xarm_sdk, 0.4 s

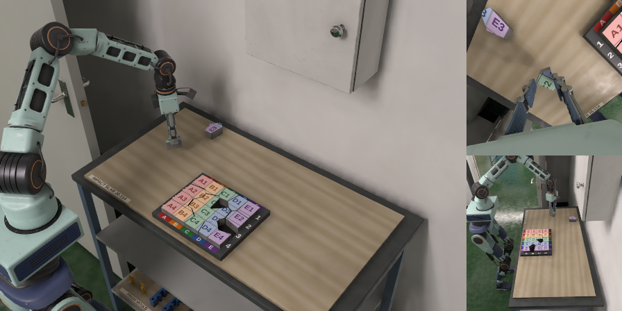R 592 42 931, 2 1 -100, -61 -79 -2, 42. Base. Camera -402 -1083 2094, 58 50 -65, 63 -77 -3
arm.set_servo_cartesian([592.4, 41.9, 930.8, -179.1, -0.6, -37.5])
arm.set_gripper_position(259)
base.move(0.0, 0.0, 0.0)

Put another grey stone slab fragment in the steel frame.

arm.set_servo_cartesian([554.2, -64.0, 930.2, -179.6, -0.6, -40.9])
arm.set_gripper_position(223)
base.move(0.0, 0.1, 0.0)
